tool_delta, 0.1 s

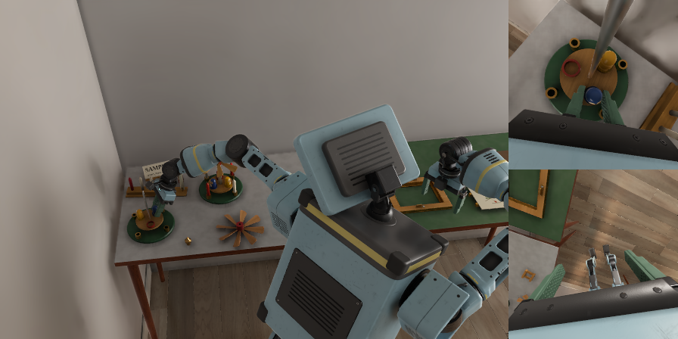R 579 1147 1159, 0 100 0, 65 0 -76, 110. L -435 1404 1389, -43 87 -23, -48 0 88, 31. Base. Camera 1462, -2 65 76, 100 3 0

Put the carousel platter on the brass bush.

R500500500 L497500505500500500494 B500500500
